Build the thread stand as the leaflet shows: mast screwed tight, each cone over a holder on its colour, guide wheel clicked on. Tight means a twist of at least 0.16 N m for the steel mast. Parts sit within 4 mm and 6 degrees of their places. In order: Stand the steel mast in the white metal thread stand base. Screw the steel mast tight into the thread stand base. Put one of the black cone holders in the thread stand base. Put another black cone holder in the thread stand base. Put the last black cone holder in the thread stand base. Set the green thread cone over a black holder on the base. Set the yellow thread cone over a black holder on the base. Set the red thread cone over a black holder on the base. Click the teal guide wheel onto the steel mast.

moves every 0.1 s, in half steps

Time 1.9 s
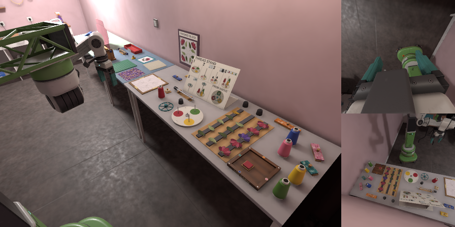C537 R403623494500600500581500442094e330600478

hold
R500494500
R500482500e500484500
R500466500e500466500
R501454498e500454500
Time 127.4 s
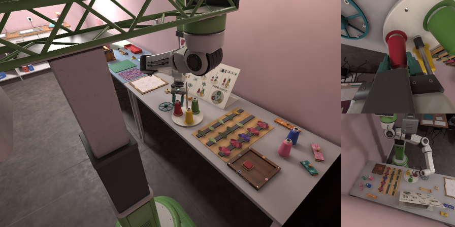C537 R499690519488589455596500474046e466596486

hold
hold
hold
hold
hold
hold
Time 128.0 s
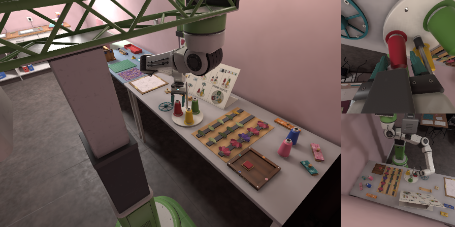C537 R499690519488589455596500474063e466596486

R500472500
R500446503
R500432524510500498500
R501440551521498494500e482454500
R499472584528498492500
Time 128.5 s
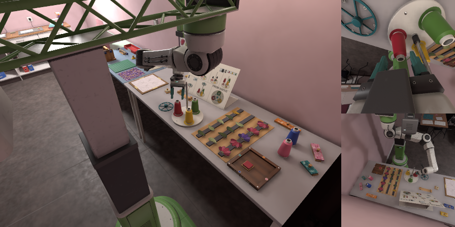C537 R499677526490593464597500474063e462588485

R493510603529498491500
R467534596529498491500
R436540577531498492500
R411544547531498492500e469520460
R407546525529498494500
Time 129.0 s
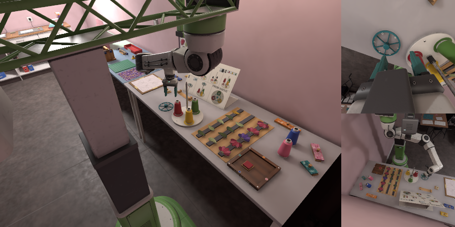C537 R485686546498599489597500476063e461592483

R426552509525498495500
R456556504518498497500
R482546503
R494528500503500500500
R498512499
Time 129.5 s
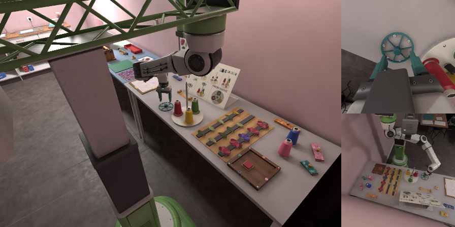C537 R477697547500600500597500477063e458599476

hold
hold
hold
R499522502500500500477
R496542502
R498548499
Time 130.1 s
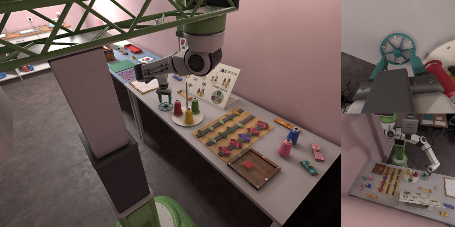C537 R476700547500600500597500477063e461603476

R498538499
R500528500
R500518500
R500508500
hold
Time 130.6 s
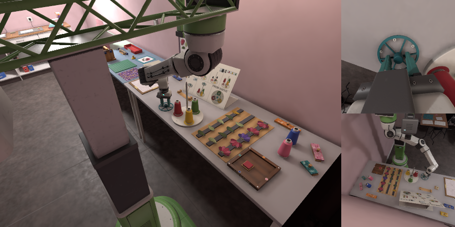C537 R476708547500600500597500477040e464607477

hold
hold
R498500499502500501460
hold
R500500500
hold
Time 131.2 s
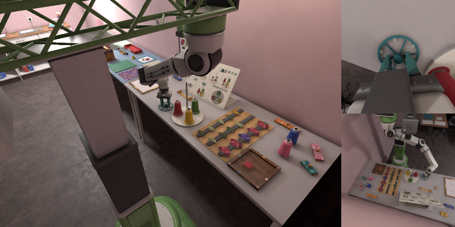C537 R476708547499600500597501477039e463607476

hold
hold
hold
hold
hold
R500474500e487478499
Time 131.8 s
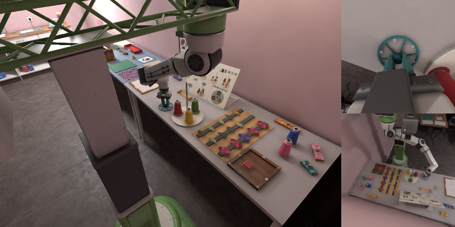C537 R476708547499600500597501477024e464607477

R500444500e473460495
R502414501498508499500e466444494
R510400501498516499500e464438490
R520390504498520499500e470434498
R534392506500520500500e481438507
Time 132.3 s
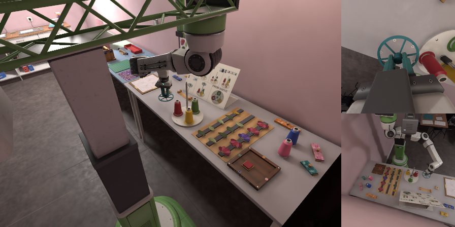C537 R479684547500600500594500466024e455593475

R550398512500520500500e491438513
R565406514498520499500e505448525
R579418516498522499500e517456536
R588428518500522500500e524460539
R593434515500520500500e528460541
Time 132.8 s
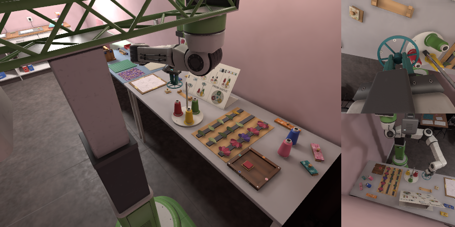C537 R498661551500600500586500449024e457579482

R593434506500520500500
R586428487500522500500
R573424465498522499500
R550422440498520499500
R529426422500520500500
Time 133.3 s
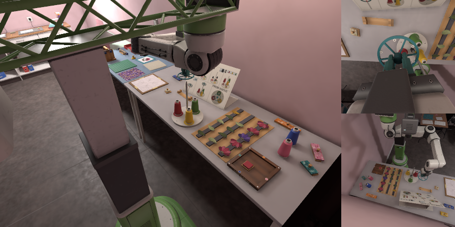C537 R516642543500600501575501434024e460569487

R511432409500520500500
R498440402498520499500e458450448
R489446397498520499500e458448439
R487454399498520499500
R490482417497516500500
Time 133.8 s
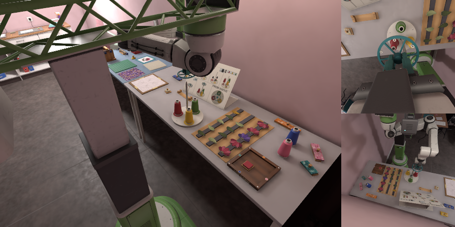C537 R516628518500600501561501421024e449557472

R492506440497512500500
R495520466
R498520487
R500514497
hold
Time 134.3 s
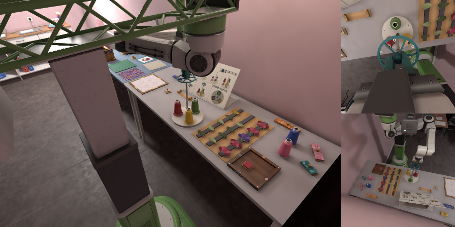C537 R515632512500600500558500419024e446559468

R500500500
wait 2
R502510501
R502522501
R502524501503502500500
R499518502
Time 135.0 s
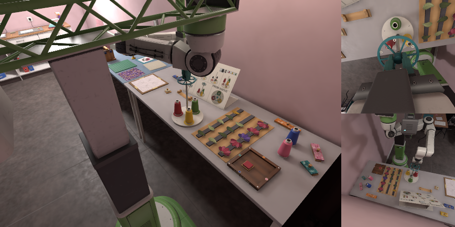C537 R515636512500600500558500418024e446561469

hold
R500502500
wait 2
R500500500
R500502500
R498504499
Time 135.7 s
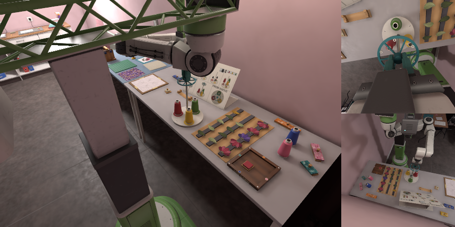C537 R515637512500600501558501418024e446562469

R498508499
R500510500
R500510500
R500510500e502498504
R500510500
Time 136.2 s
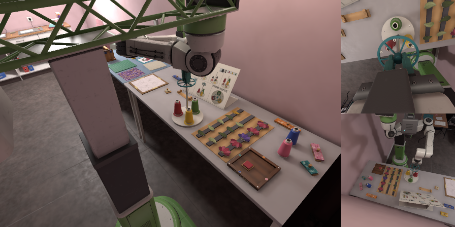C537 R515639512500600501558501418024e446563469

R500510500
R500512500
hold
R499506502
hold
hold
R500502500
R500496500
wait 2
R499496502500498500518
hold
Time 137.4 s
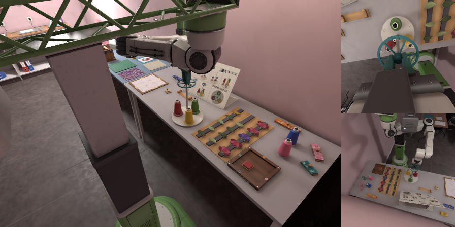C537 R515641512500600501558501418024e446563469

hold
R500496500500500500500
hold
hold
hold
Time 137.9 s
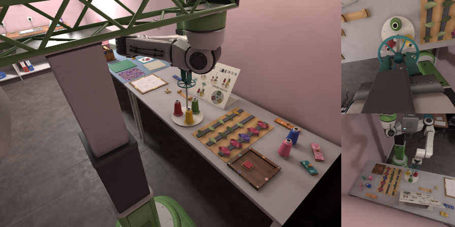C537 R515640512500600501558501418042e446563469

hold
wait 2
R504472498
R512446492
R537442476
R562454459e522466533
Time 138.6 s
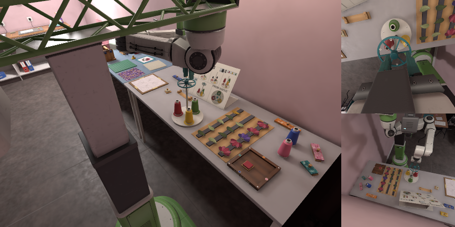C537 R520631509500600501558501418042e447559470

R576466452e536474547
R575472451
R560482459
R542486473
R523494486
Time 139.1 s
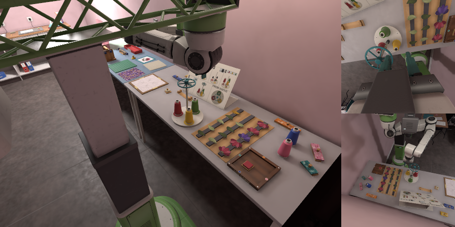C537 R536625499500600501558501418042e455555481

hold
hold
hold
hold
hold
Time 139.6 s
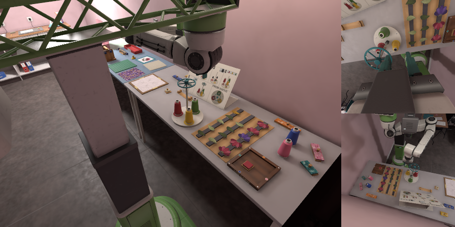C537 R536625499500600501558501418042e456555482

hold
hold
hold
hold
hold
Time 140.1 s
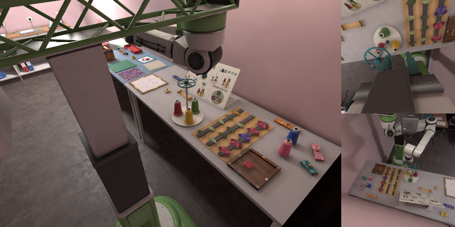C537 R536625499500600501558501418042e456555482

done
